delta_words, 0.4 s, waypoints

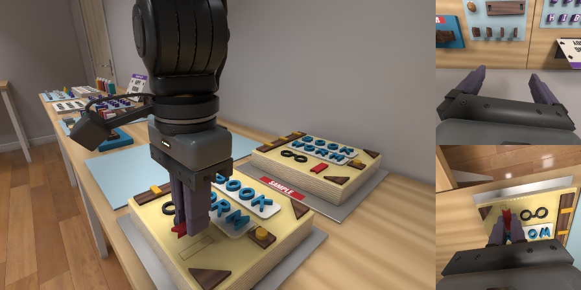R -34 193 224, -1 100 0, -65 -1 76, 15. L -307 20 1224, 0 100 0, -50 0 87, 94. Base. Camera 287, 0 39 92, 100 1 0

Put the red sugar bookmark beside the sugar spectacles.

R right 5 down 6 near 6 cw 1 close 3 L right 0 B500500500
